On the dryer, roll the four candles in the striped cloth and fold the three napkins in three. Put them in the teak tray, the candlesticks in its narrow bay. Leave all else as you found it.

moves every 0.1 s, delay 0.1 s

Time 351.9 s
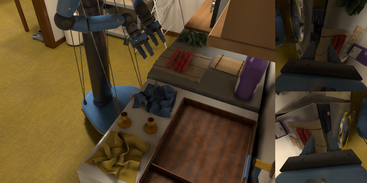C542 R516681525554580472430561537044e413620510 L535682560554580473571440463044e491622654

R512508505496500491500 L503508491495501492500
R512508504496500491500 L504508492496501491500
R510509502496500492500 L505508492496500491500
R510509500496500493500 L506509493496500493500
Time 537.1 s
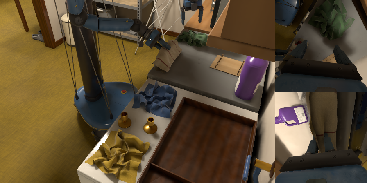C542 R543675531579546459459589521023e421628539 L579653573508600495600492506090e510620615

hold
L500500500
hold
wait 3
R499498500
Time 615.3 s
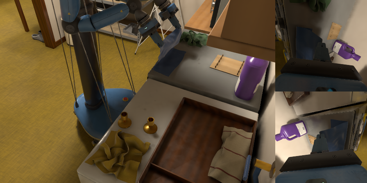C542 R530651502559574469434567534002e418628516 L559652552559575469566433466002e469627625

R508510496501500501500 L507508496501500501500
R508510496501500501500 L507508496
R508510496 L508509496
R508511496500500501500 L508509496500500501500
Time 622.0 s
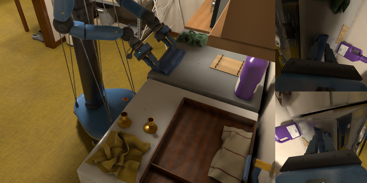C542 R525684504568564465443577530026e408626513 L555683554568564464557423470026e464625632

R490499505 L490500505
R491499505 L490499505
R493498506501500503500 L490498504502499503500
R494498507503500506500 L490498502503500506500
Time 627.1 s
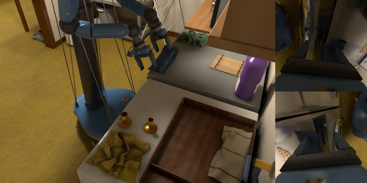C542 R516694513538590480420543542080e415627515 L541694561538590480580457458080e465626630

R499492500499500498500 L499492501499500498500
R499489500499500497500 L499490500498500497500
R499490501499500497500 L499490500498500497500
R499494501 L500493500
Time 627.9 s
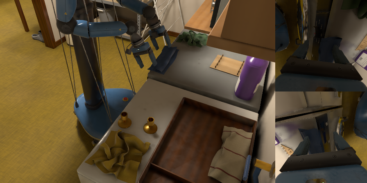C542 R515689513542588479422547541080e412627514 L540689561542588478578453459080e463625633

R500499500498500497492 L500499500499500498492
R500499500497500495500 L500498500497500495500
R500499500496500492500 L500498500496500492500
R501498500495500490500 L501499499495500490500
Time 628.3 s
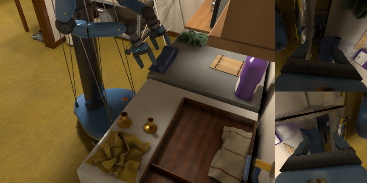C542 R515689513546585476424552539076e411627513 L541689561546585476576448461080e462624634

R502499499494500489492 L502500499494500488500
R504500498494500488500 L503500498494500488492
R505502497495500489492 L505502498495500490500
R506505496496500492500 L507504496495500492492
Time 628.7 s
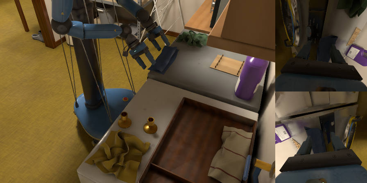C542 R516689512560574469434567534057e407625510 L542689561560574469566433466064e461622640

R509505495497500494494 L509505495496500493500
R511503495497500495500 L510503495497500495494
R509500496498500496500 L509500495498500496500
R507498496499500497500 L507498496
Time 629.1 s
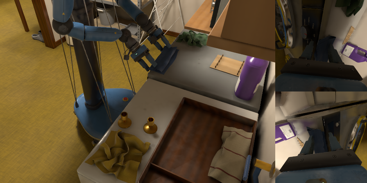C542 R520691510566567466441574531050e408626510 L546691559566567465559425469050e462623639

R504495498 L504496499500500499500
R500493500499500499500 L501493500500500499500
R498493500 L498493501499500499500
R499495500 L498495501
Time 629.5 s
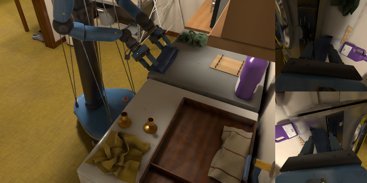C542 R522689510568565465443576530050e409626511 L547689558568565465557424470050e462623638

hold
hold
R500500500
hold
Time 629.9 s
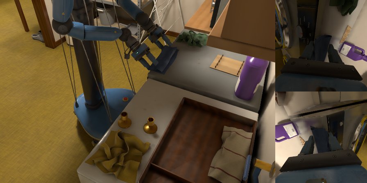C542 R521688510568565465443576530050e408626510 L547688558568564464557424470050e462623639

R499499500500500499493 L500499500500500500493
R499500501 L499500500
R499500501500500500500 L498500501
R499500501 L498501502
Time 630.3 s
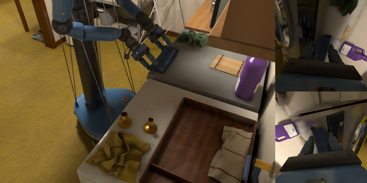C542 R521688510568564465443577530047e408626510 L546688558568564465557424470050e462623639

R498501501500500500493 L497501501
R498501501 L497501501500500500493
R498500501500500500493 L497500501
R498500501 L498500501500500499493
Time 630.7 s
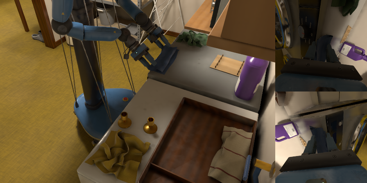C542 R521688510568564465443577530029e408625510 L545688559568565465557424470036e461622640

R499500500500500500493
L499501501500500500493
R500500500500500500493
L500500500500500500493
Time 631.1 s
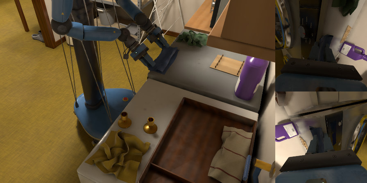C542 R520688510568564465443577530015e407625510 L545688559568564465557423470022e461622641

R500500500500500500494
L500500500500500500494
R500500500500500500497
L500499500500500500497
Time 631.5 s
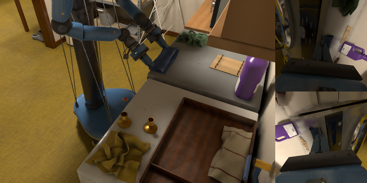C542 R520688510568564465443577530004e407625510 L545688559568564465557423470007e461622641

hold
R499501500 L500501500500500501497
R499501500500500501497 L500501500
hold
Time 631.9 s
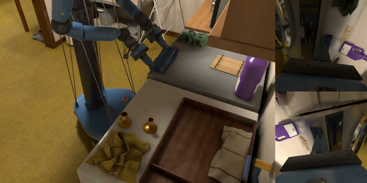C542 R520688510569564465444577529003e407625510 L545688559568564464557423471003e461622641

L500501500500500500504
R499503500501500501504
hold
hold
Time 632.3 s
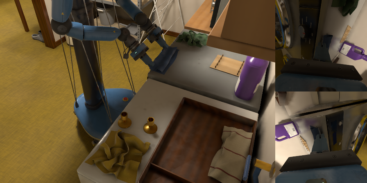C542 R520688511569564465444577529003e407625509 L545688559568564464557423471003e461622641

hold
hold
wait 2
R502497499 L502496499
R505493497 L505491498
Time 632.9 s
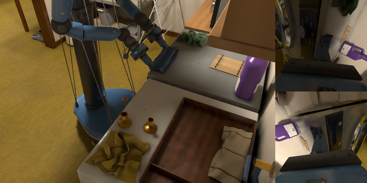C542 R520688511568564465443577529003e407625509 L545688559568564464557423471003e461622641

R509487495 L510486495
R512482494 L512482494
R513480493 L513479492
R513479492 L513479491
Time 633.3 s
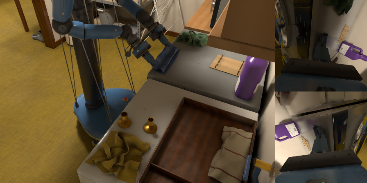C542 R524682509568565465443576530003e408626511 L548683557568564464557423471003e461623639

R513479490 L514479490
R514479489 L515479489
R515480489 L515479489
R515481489 L515480489
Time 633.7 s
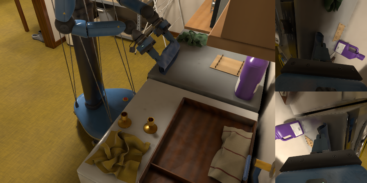C542 R529673504568565465443576530003e411627514 L554673553568564464557423470003e463624634

R515481488 L515482488
R515482488 L515482488
R516482487 L515482488
R516483487 L516483487
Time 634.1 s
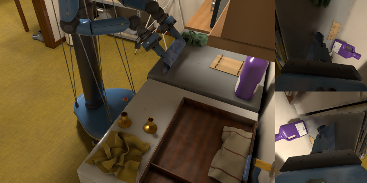C542 R536665499568565465443576530003e416628516 L561665548568564464557423471003e467627628

R516484486 L516484486
R516484485 L516484485
R516485485 L517485484
R516486485 L516486485
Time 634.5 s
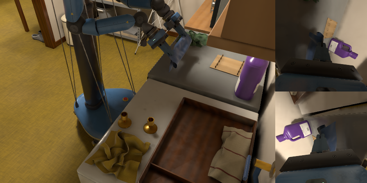C542 R543658493568565465443576530003e424629517 L568658542568564464557423471003e474628621

R515487485 L514488486
R513489487 L513489487
R509493491 L509492491
R506495494 L506495494
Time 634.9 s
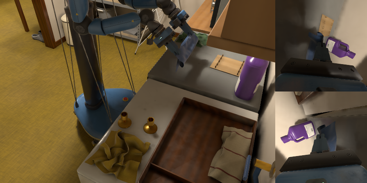C542 R550652487568565465443576530003e432629517 L575653535568564464557423470003e481629614

hold
L500499500
hold
hold
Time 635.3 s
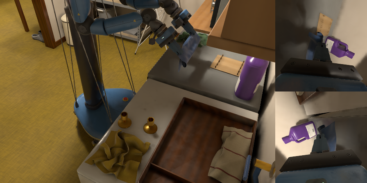C542 R551651485568565465443576530003e434629517 L576651534568564464557423471003e482629612

L500500500
hold
hold
hold
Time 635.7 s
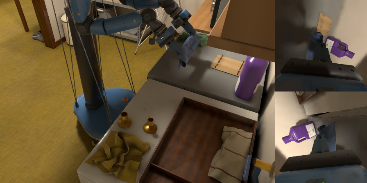C542 R551651485568565465443576530003e434629517 L576651534568564464557423471003e482629612

hold
hold
hold
hold
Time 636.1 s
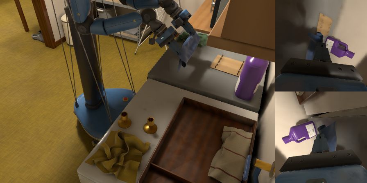C542 R551651485568565465443576530003e434629517 L576651534568564464557423471003e482629612

hold
hold
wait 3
B500497500
B501491500
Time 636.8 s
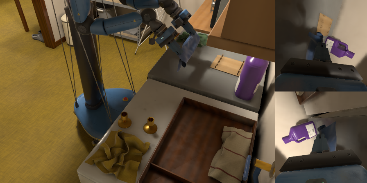C542 R551651485568565465443576530003e434629517 L576651534568564464557423471003e482629612

B501484500
B502476500
B503468500
B503462500
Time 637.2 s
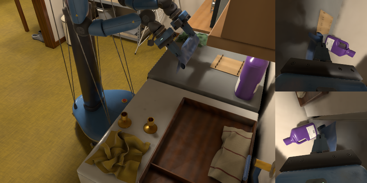C542 R549651480568565465443576530003e431629511 L574651529568564464557423471003e480629606

B503457500
B504451500
B505447500
B505444500
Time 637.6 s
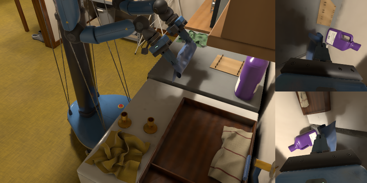C542 R542651462568565465443576530003e424629493 L566651511568564464557423471003e472629588

B505441500
B505439500
B505438500
B505438500
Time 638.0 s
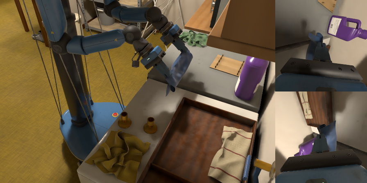C542 R532651438568565465443576530003e414629469 L556651487568564464557423471003e463629564

B505439500
B505440500
B505443500
B505447500
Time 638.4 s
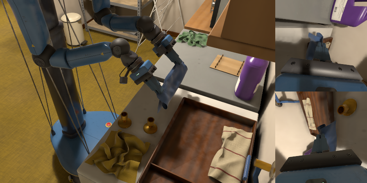C542 R521651413568565465443576530003e403629444 L546651461568564464557423471003e452629539

B504452500
B503456500
L501500502500500500500 B503462500
B503468500
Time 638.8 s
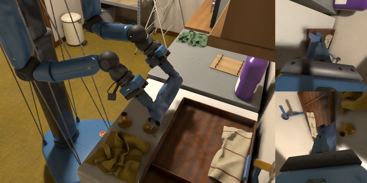C542 R513651392568565465443576530003e395629424 L537651441568564464557423470003e444629519

B502475500
B501482500
B501490500
hold
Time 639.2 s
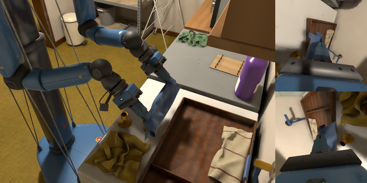C542 R508651381568565465443576530003e390629413 L533651430568564465557423470003e439629508

hold
hold
hold
hold
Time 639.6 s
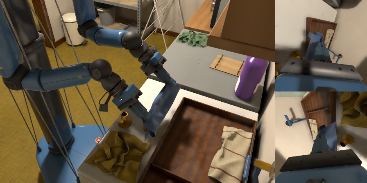C542 R508651381568565465443576530003e390629413 L533651430568564464557423470003e439629508

hold
hold
hold
hold
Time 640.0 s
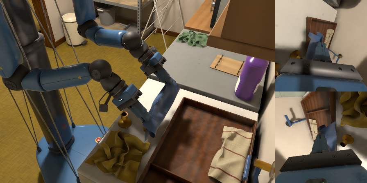C542 R508651381568565465443576530003e390629412 L533651429568564465557423470003e439629507

R505500498 L506500498
R511500494 L511500494
R518500489 L518500489
R523501486 L523501486
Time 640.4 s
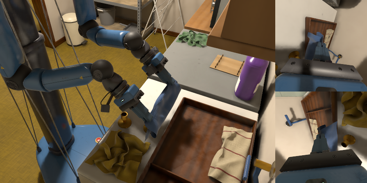C542 R510651380568564465443577530003e393629412 L535651428568564464557423470003e441629506

R526502485 L527501485
R527502485 L528502485
R527502485 L527502485
R526502486 L527502486
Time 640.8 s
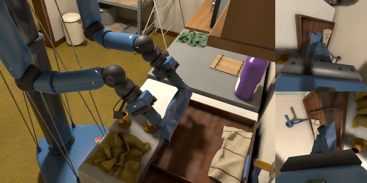C542 R521652373568565465443576530003e404628410 L546652422568564465557423470003e449628497

R526503486 L527503486
R527503485 L527504485
R528503485 L527504485
R528504485 L528504485
